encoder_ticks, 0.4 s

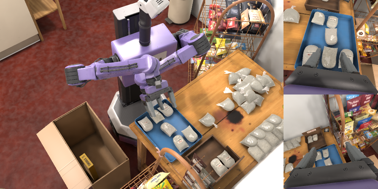R joints 151 43 74 111 67 95 38, 494 -131 1097, 74 0 -67, -1 -100 0, 94. L joints 134 -7 75 115 59 96 99, 367 -84 835, 67 10 -74, 15 -99 0, 63. Torso joints 545. Base. Camera 988 -496 2178, -47 24 -85, 45 90 1
3761,2532,2886,3312,2812,3134,2483,94,3575,1970,2900,3359,2722,3144,3172,63,545,0,0,2048

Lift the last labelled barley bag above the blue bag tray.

3761,2532,2886,3312,2812,3134,2483,94,3549,1964,2866,3347,2699,3120,3186,60,545,0,0,2048
